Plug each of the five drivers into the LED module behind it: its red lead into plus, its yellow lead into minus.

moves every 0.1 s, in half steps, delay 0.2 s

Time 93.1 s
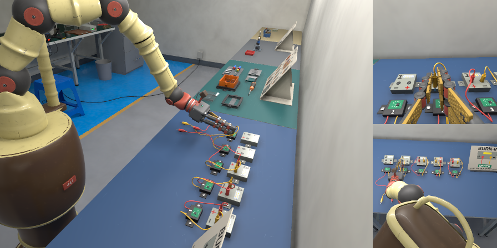C530 R555635474589528464463498407011e438526477

R516522456
R507518466498500494500
R502506480
hold
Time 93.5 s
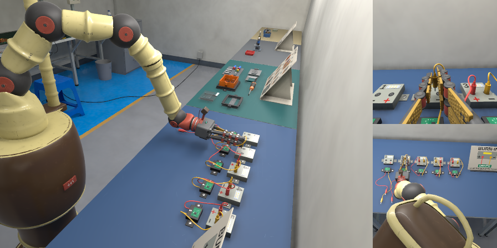C530 R562641464593510463463498407011e447543473

hold
hold
hold
hold
R498494501
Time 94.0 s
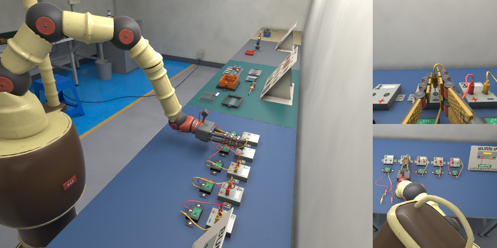C530 R562642463592509463463498407011e448545471

hold
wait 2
R499498496
R498502494
R496506495
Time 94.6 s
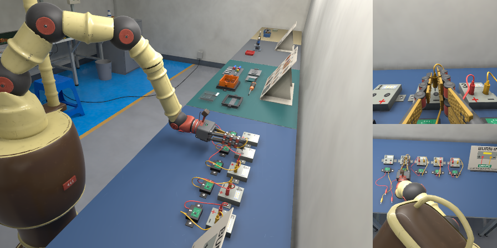C530 R562642463592509463463498407011e448545472

R497508497
R497506499
R497502499
R497502499
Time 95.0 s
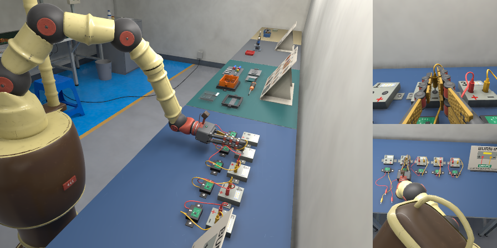C530 R562644462592509463463498407011e449546471

R497504499
hold
R496500499
hold
